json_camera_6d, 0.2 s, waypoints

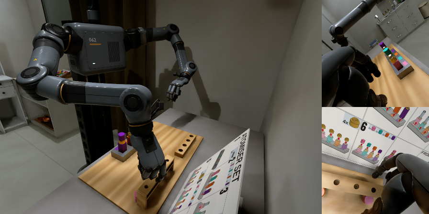R -39 188 477, -25 74 62, 57 64 -52, 48, tips 17 1 124, 27 88 125, 6 44 75, -13 40 67. L 66 -46 882, -21 97 12, 51 1 86, 36, tips 17 -20 123, 26 -73 125, 6 -72 124, -13 -40 67. Camera 493, 4 -91 -40
{"right": {"position": [-0.039, 0.188, 0.477], "rotation": [0.783, -0.224, 0.580, 0.569, 0.636, -0.522], "gripper": 0.048, "thumb": [0.017, 0.001, 0.124], "index": [0.027, 0.088, 0.125], "middle": [0.006, 0.044, 0.075], "ring": [-0.013, 0.040, 0.067]}, "left": {"position": [0.066, -0.046, 0.882], "rotation": [-0.836, -0.244, 0.492, 0.506, 0.008, 0.863], "gripper": 0.036, "thumb": [0.017, -0.020, 0.123], "index": [0.026, -0.073, 0.125], "middle": [0.006, -0.072, 0.124], "ring": [-0.013, -0.040, 0.067]}}

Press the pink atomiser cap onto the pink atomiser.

{"right": {"position": [-0.063, 0.203, 0.481], "rotation": [0.997, -0.080, -0.022, 0.025, 0.544, -0.839], "gripper": 0.027, "thumb": [0.017, 0.016, 0.124], "index": [0.026, 0.076, 0.125], "middle": [0.006, 0.044, 0.075], "ring": [-0.013, 0.040, 0.067]}, "left": {"position": [0.065, -0.046, 0.881], "rotation": [-0.832, -0.244, 0.499, 0.512, 0.009, 0.859], "gripper": 0.035, "thumb": [0.017, -0.020, 0.123], "index": [0.026, -0.073, 0.125], "middle": [0.006, -0.071, 0.124], "ring": [-0.013, -0.040, 0.067]}}
